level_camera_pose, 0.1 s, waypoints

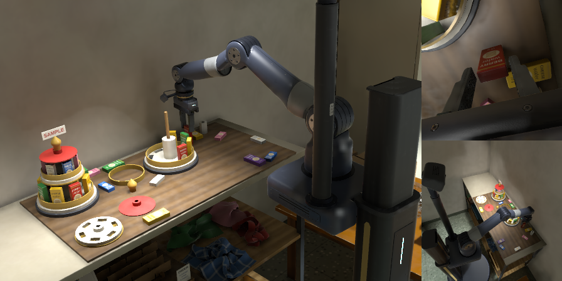R -141 803 1882, -1 100 -1, -58 0 82, 46. Base. Camera 890, -3 42 91, 100 6 0
R465701720499600499442500582046 B500500500

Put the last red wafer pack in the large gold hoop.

R465701720500600500442500582031
